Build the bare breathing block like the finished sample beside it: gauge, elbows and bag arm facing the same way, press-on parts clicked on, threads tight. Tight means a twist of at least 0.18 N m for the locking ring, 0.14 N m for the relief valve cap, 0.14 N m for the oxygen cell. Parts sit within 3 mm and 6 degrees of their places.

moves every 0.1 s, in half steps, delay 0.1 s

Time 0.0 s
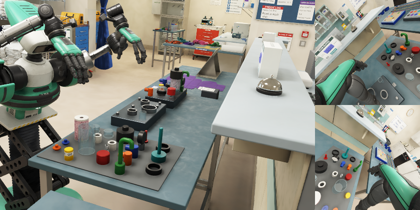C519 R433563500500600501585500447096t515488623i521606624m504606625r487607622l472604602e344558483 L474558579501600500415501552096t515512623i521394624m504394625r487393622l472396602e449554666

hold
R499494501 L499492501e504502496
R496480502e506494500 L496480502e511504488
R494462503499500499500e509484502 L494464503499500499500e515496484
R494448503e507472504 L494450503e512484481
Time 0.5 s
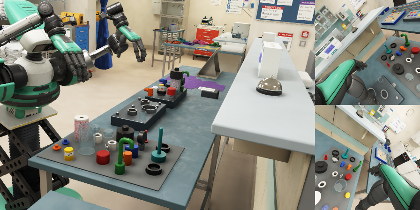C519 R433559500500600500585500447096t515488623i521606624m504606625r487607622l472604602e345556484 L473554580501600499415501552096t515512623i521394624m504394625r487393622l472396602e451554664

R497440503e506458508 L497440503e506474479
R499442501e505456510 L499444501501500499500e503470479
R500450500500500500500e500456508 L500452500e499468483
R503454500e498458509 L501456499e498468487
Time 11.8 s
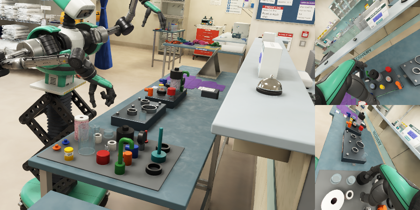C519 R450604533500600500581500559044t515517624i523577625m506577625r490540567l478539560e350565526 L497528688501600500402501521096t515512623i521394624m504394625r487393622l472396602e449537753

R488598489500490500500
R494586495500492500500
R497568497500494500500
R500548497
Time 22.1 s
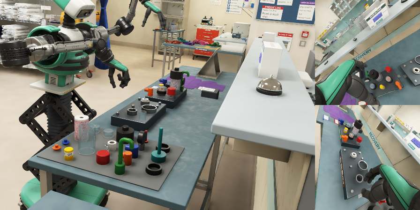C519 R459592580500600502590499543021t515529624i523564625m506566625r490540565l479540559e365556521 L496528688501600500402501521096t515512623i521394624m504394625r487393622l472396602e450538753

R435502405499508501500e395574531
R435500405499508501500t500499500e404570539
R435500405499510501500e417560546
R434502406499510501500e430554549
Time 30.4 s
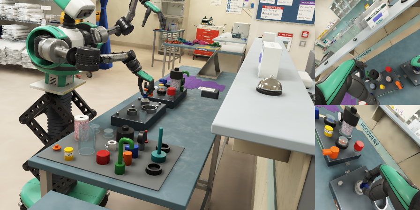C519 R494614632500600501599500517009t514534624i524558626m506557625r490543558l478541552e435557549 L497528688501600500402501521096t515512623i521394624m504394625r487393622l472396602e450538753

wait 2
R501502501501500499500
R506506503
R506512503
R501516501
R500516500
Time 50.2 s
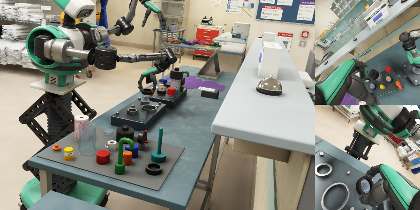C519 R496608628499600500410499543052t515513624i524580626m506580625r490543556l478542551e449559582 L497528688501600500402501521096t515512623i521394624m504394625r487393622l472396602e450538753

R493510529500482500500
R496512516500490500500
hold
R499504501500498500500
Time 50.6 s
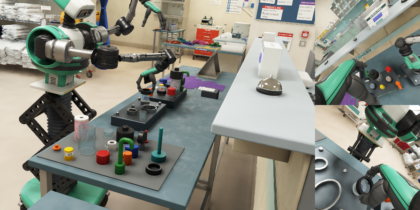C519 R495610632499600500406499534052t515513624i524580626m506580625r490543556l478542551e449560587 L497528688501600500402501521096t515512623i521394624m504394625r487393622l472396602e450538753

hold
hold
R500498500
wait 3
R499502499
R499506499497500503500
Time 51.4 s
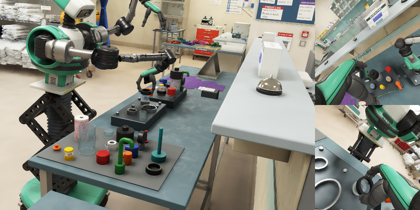C519 R495610632499600500406499534052t515513624i524580626m506580625r490543556l478542551e449560587 L497528688501600500402501521096t515512623i521394624m504394625r487393622l472396602e449538753

R499514499
R500522500
R500524500
R500522500
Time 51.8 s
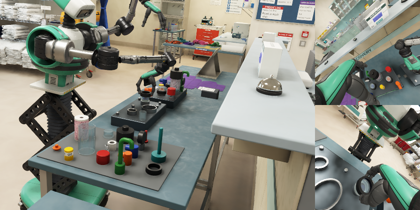C519 R495614632498600499406498534052t515513624i524580626m506580625r490543556l478542551e449562588 L497528688501600500402501521096t515512623i521394624m504394625r487393622l472396602e449538753

R499520501
R499520501
R500518500
R500516500
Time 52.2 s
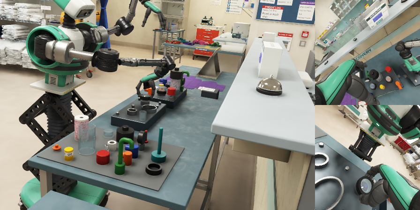C519 R495618632498600499406498534052t515513624i524580626m506580625r490543556l478542551e449564589 L497528688501600500402501521096t515512623i521394624m504394625r487393622l472396602e449538753

R500516500
R500516500500506500500
R499510499500544500500e494506451
R500504497499584499500e483508400
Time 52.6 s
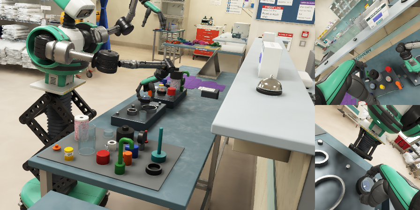C519 R495621632498600498410499544052t515513624i524580626m506580625r490543556l478542551e449566586 L497528688501600500402501521096t515512623i521394624m504394625r487393622l472396602e449537753

R500502497501606499500
R500502497501610499500
R500502497501612501500e450506386
R500502497501612501500
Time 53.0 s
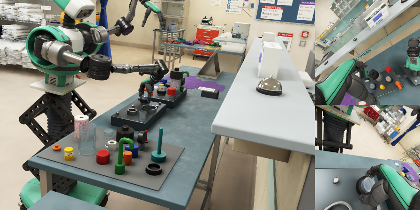C519 R495621632498600499466500594052t514513624i524580626m506580625r490543556l478542551e441568562 L496528688501600500402501521096t515512623i521394624m504394625r487393622l472396602e450538753

R500502497501610499500
R500502497501606499500e455470428
R499502499501598499500
R499502499500588500500
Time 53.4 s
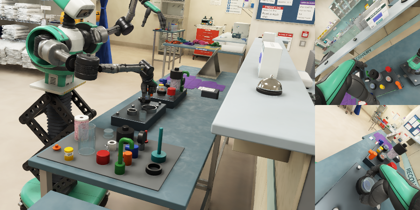C519 R495621632499600501539500592052t514513624i524580626m506580625r490543556l478542551e433563547 L496528688501600500402501521096t515512623i521394624m504394625r487393622l472396602e449538753

R499502499500584500500e487478482
R497502497500584500500
R497502497500584500500
R499502499500590500500
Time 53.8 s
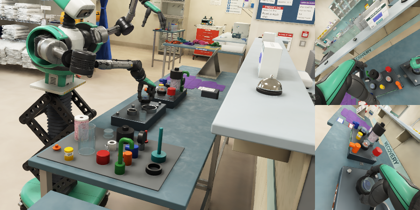C519 R495621632500600502584499555052t514514624i524581626m506581626r490543556l478542551e431560545 L497528688501600500402501521096t515512623i521394624m504394625r487393622l472396602e450538753

R499502499500602500500
R500502500499610499500e542512555
R500502500497612500500
R500502500497610500500e550514587
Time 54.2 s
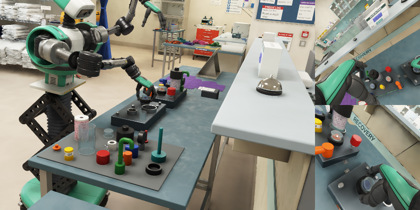C519 R495621632501600502599499483052t515514624i524580626m506580625r490543556l478542551e439563556 L496528688501600500402501521096t515512623i521394624m504394625r487393622l472396602e450538753

R500502500499610501500
R500502500499610501500e538520598
R500502500499612501500e535492601
R500502500499610501500e531462599
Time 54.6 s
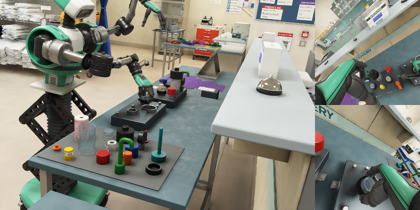C519 R495621632502600501558500418052t514513624i524580626m506580625r490543556l478542551e447565574 L496528688501600500402501521096t515512623i521394624m504394625r487393622l472396602e450538753

R500500500499610501500e522460594
R500500500499610501500e513478586
R500500500499610501500e507482580
R500500500499584501500e502482559
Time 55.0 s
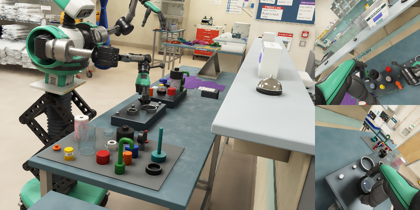C519 R495622632502600499483499401052t514513624i524580626m506580625r490543556l478542551e450559592 L496528688501600500402501521096t515512623i521394624m504394625r487393622l472396602e450538753

R500500500500542500500
R500500500
R500500500501500501500t504521497m499489498
hold
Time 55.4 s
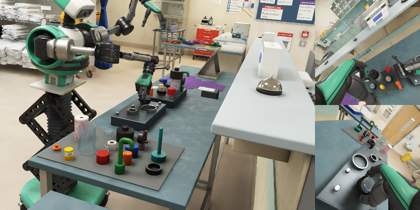C519 R495621632502600498465499406052t514513624i524580626m506580626r490543556l478542551e450557595 L496528688501600500402501521096t515512623i521394624m504394625r487393622l472396602e450538753

Rt503520497i500490499m499490498
Rt501510499i500495499m500495499
R500500500500498500500t499500500i501500500m501500500
Rt499499500i500501500m501501500
R500500500500498500500t499498500i500501500m501502500
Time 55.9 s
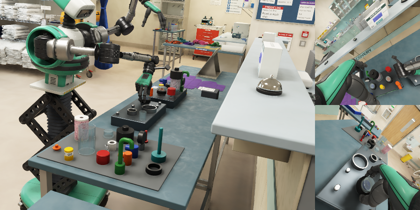C519 R495621632501600498466499406054t514512624i524581626m506581626r490543556l478542551e450557595 L496528688501600500402501521096t515512623i521394624m504394625r487393622l472396602e450538753

Rt499498500i499502500m500502500
R500498500500498500500t500497500i500503500m500503500
R500498500500470500500t500493500i500507500m500507500r500498503l500499501e499502480
R499498499500428500500t501495500i500506500m500506500r500498506l501498505e500500456
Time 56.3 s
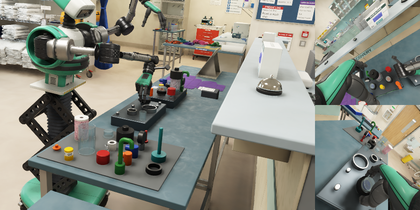C519 R495621632501600499474499403062t514508624i524585626m506585626r490542556l478541551e450557594 L497528688501600500402501521096t515512623i521394624m504394625r487393622l472396602e450538753

R499500499500398500500r500498506l500499504
R499498499500390500500r500500503l500499503
R497500497499388501500r500500502l501498503e487462425
R494502497500388503500r500500502l501498503
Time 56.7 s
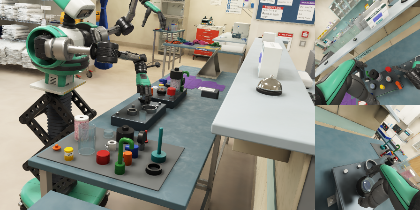C519 R495621632502600500548499412069t515505624i524589626m506589626r490541562l478539556e448553580 L496528688501600500402501521096t515512623i521394624m504394625r487393622l472396602e450538753

R496502499500388503500r500499503
R496502499501390501500r500500502
R497502500501390501500r500500502l500501501
R497502500501388501500e454488414
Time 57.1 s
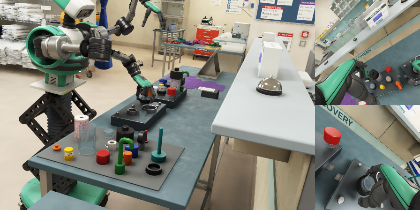C519 R494622632500600500596500473069t515505624i524589626m506589626r490540565l479538558e442549561 L497528688501600500402501521096t515512623i521394624m504394625r487393622l472396602e450538753

R499500499501390501500l500501501
R500498497501394501500
R501500499501404501500e469492457
R504498498503418500500
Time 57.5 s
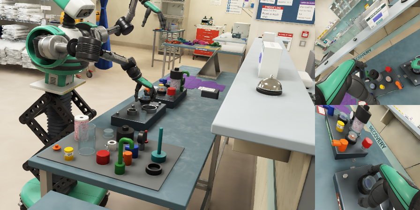C519 R494622632499600499588501547069t515505624i524589626m506589626r490540566l479539559e434547549 L496528688501600500402501521096t515512623i521394624m504394625r487393622l472396602e449538753

R504498498504428501500
R504498498503430503500
R503498500503430500500
R503498500501428499500e506564500
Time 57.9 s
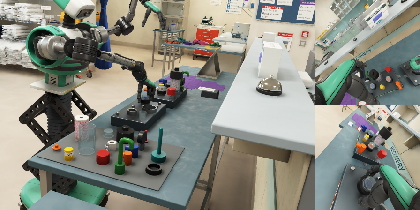C519 R494622632498600500554501584069t515505624i524589626m506589626r490540566l479539559e433550547 L496528688501600500402501521096t515512623i521394624m504394625r487393622l472396602e450538753

R501498501501422499500e512580514
R501500501500408500500
R503498500501396499500
R500500500501388499500
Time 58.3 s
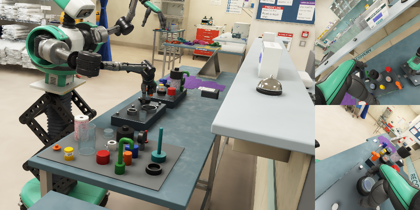C519 R494622631498600500494500600069t515505624i524589626m506589626r490540566l479539559e438564554 L496528688501600500402501521096t515512623i521394624m504394625r487393622l472396602e449537753

R501498501501386499500t500503500i500498500m500497500
R501498501499386499500t500509500i500492500m500491500
R501498501499388499500t500511500i500489500m500489500e543488621
R503498500499388499500t500503500i500499500m500499500
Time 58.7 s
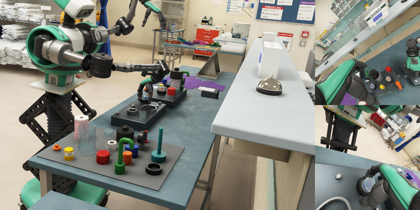C519 R494622632499600501424499564056t515511625i524582626m506582626r490540566l479539559e447566576 L497528688501600500402501521096t515512623i521394624m504394625r487393622l472396602e450538753

R503498500499398499500t501509500i500498500m500497499r500500498l500500499
R501498499497436497500t501516498i499495499m500493498r500500497l501500497
R501498499497486497500t501520497i499491499m500491498
R500500497496546499500t500522496i499490499m500490498r500500497e495498455
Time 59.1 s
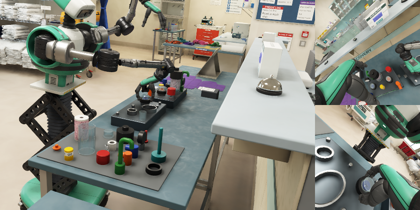C519 R495622632499600501403499524052t516514625i524581625m506581625r490540563l479539557e449565590 L497528688501600500402501521096t515512623i521394624m504394625r487393622l472396602e450538753

R497500497497590500500i499490499m500489498r500500497l501501498
R497500497497608500500l501500498
R496500499499612499500m500489498r500500497l500500498e463506375
R496500499499614499500l500500498
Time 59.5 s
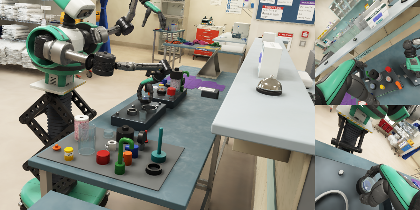C519 R495622632499600499441500580052t514514624i524580625m506581625r490540560l479539554e445566569 L497528688501600500402501521096t515512623i521394624m504394625r487393622l472396602e449538753

R494502500500614500500e449492393
R496502502500612500500t504521496r500501498l500501498
R496502502500608500500e458462428
R494502500500596500500e470444453
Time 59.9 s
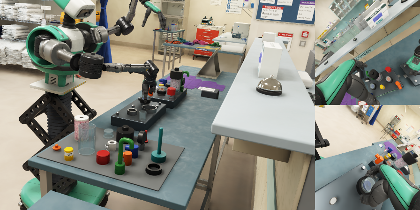C519 R495622632499600499516501599052t514514624i524580625m506581625r490541558l479540552e435562550 L497528688501600500402501521096t515512623i521394624m504394625r487393622l472396602e450538753

R494504500499586499500r499501499l500501499
R493504502497580500500
R493504502497576500500e494480492
R493504502499576501500t505521497m500488498r500501499l500501499
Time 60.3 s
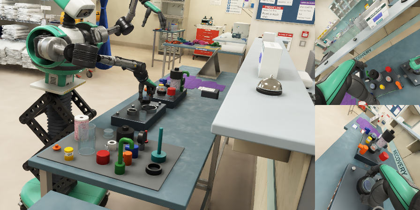C519 R494622632499600500568501574051t513515624i524581625m506582625r490541557l478541551e432553547 L497528688501600500402501521096t515512623i521394624m504394625r487393622l472396602e449538753

R494504500497582500500
R494504500497592500500
R494504503497602500500
R494504503497610500500e545508566
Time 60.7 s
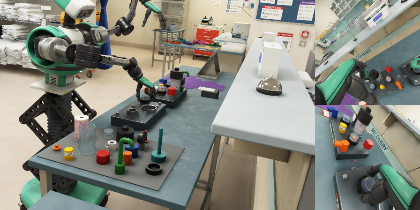C519 R494622632499600501598501518051t516516624i524582625m506582625r490542556l478542551e436554551 L497528688501600500402501521096t515512623i521394624m504394625r487393622l472396602e450538753

R497504503497612500500
R497504503496614502500t502518497i499488499r500501499
R499502501496614502500e544522600
R499502501497614500500
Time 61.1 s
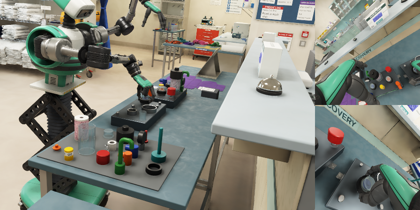C519 R494622632499600500581501441051t517515624i524582625m506582625r490543556l478542551e445558568 L497528688501600500402501521096t515512623i521394624m504394625r487393622l472396602e450538753

R497502500497612500500t499519497e526512592
R497502500497612500500e521490593
R500502500497612500500t499514498i499492499m500492499e515496587
R499502499497614500500t500504500i500498500m500498500e507504578
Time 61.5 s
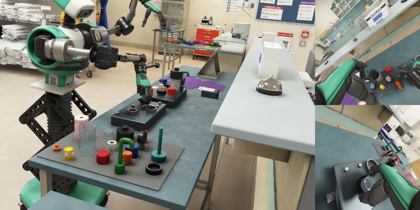C519 R494622632499600500514500401052t517514625i524581625m506581625r490543556l478542551e449558586 L497528688501600500402501521096t515512623i521394624m504394625r487393622l472396602e450538753

R497502497497604500500t501500500i500501500m500501500e503498565
R499500499497564500500t500499500i500502500m500502500
Ri499503500m500503500
Rt500499500i500503500m500503500
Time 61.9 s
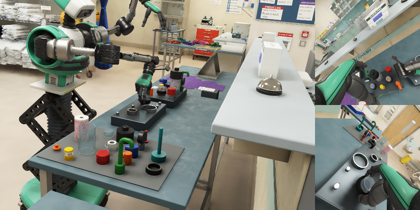C519 R494622633498600499466499406056t518511625i524583625m506583625r490543556l478542551e450558595 L497528688501600500402501521096t515512623i521394624m504394625r487393622l472396602e450538753

R500500497501500499500t499494500i500506500m500506500r500499502l500499501
Rt498492500i500505500m500506500r500498504l500498504
R500500500500500500500t497492499m500504500r500498507l501497504
Rt498497500l501498505
